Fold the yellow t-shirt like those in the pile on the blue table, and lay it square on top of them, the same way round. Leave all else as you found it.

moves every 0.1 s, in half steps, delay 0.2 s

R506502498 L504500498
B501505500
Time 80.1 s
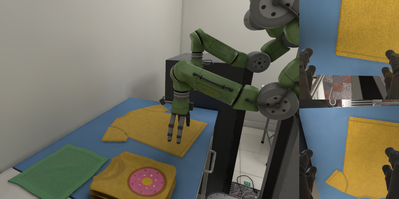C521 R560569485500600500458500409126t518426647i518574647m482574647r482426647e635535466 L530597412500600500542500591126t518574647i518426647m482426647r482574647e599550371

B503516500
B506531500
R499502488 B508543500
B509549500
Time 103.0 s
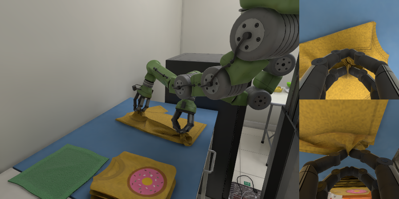C521 R534609429473587460584500445000t518491643i518507643m482505643r482495643e629574443 L481604482462592495450484585000t518504647i518495648m482491645r482507644e543549414

R504520498 L506534494498512504500
R502518496 L504532494496512506500
R502512496500500500500 L504520492
L504504492500504502500
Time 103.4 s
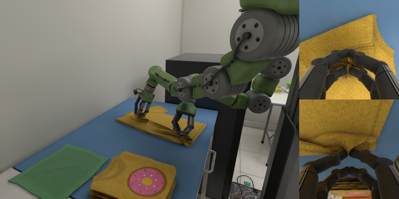C521 R534612429473587459584500445000t518491643i518507643m482505643r482495643e629578442 L481611484459591496458485590000t518504647i518495648m482491645r482507644e544551414

hold
hold
hold
hold
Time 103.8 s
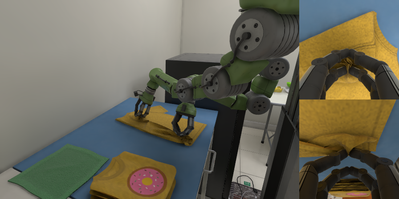C521 R534612429472587458584500445000t518491643i518507643m482505643r482495643e629579442 L481613484457590496461485591000t518504647i518495648m482491645r482507644e545553414

hold
L503498490
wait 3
R500494494 L501486488498498500500
R501486490 L497472482496494500500
R499482488 L493464478496492498500
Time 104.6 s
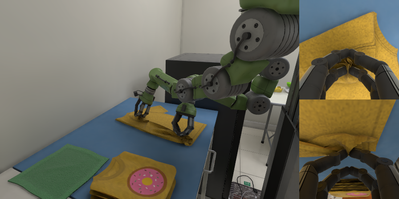C521 R534612429473587458584500445000t518491643i518507643m482505643r482495643e629579442 L481613483457590496460485591000t518504647i518495648m482491645r482507644e545553414

R499484488 L494466476496492498500
R497484488 L494466476496492500500
R497486486 L494466476494494500500
R495490486 L494468476494494500500
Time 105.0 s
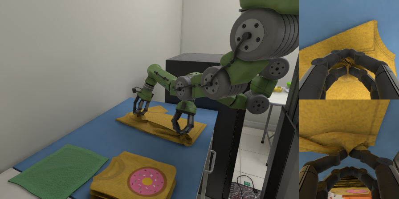C521 R534609428472587459584501445000t518491643i518507643m482505643r482495643e628579443 L479607481459591492456488589000t518504647i518495648m482491645r482507644e543550414

R497492486 L494468476496492500500
R497494486498498500500 L494470474498492500500
R495494484 L494468474500492500500
R493496482 L492468471502494500500
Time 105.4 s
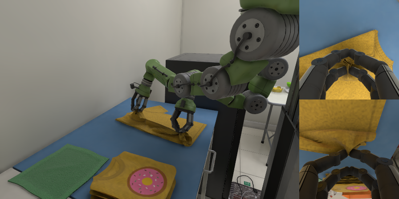C521 R532606426472587458584500445000t518491643i518507643m482505643r482495643e625579443 L477600477460591487451491587000t518504647i518495648m482491645r482507644e542547415

R491496481500500502500 L492468471502494502500
R491496479 L490470469502492502500
R493498480498500502500 L490472469502492502500
R493500482 L490480469502494502500
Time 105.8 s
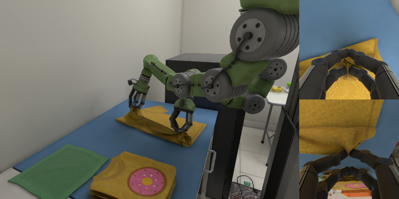C521 R531604423472586457584500446000t518491643i518507643m482505643r482495643e623579444 L475594473460591486447490584000t518504647i518495648m482491645r482507644e541547412

R493502482 L490490469502494500500
R493506480 L488496467502492500500
R493510480498500502500 L486502465504492502500
R493516480 L486508463504492502500
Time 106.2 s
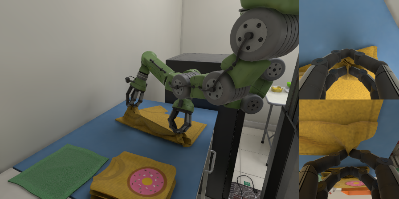C521 R528603420472586456584500446000t518491643i518507643m482505643r482495643e621579444 L472590468460591486443488581000t518504647i518495648m482491645r482507644e540547410

R493518484498502502500 L486510463502492502500
R497512488 L492506475
L501504488
R502504496 L504500494500500500500
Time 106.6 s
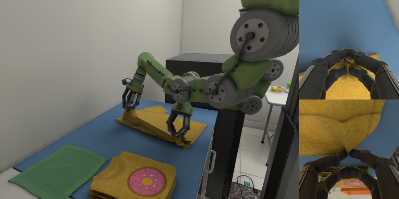C521 R526606417471585455584500446000t518491643i518507643m482505643r482495643e620581445 L468591462460591486438485577000t518504647i518495648m482491645r482507644e539550406

Re460514500
hold
hold
hold
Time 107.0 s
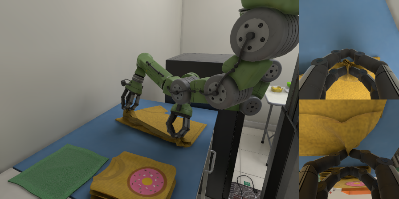C521 R526606416471584455584500446000t518491643i518507643m482505643r482495643e620582445 L467591461461591486438485577000t518504647i518495648m482491645r482507644e539551405

hold
hold
R500504492502500498500 L497500482502492498500
R497504488504500496500 L490502467504486496500
R493506486 L486504461504482494500
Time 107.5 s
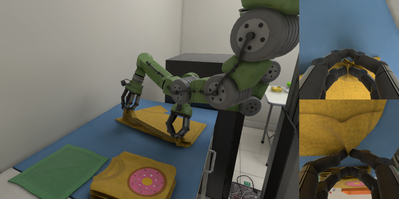C521 R526606416471585455584500446000t518491643i518507643m482505643r482495643e620582445 L467591461461591485437485576000t518504647i518495648m482491645r482507644e539551405

R493506486504500498500 L486504461504482494500
R495508486506500496500 L486504461504482494500
R497506488 L488506463504482494500
R495506488504498498500 L490508465502482492500
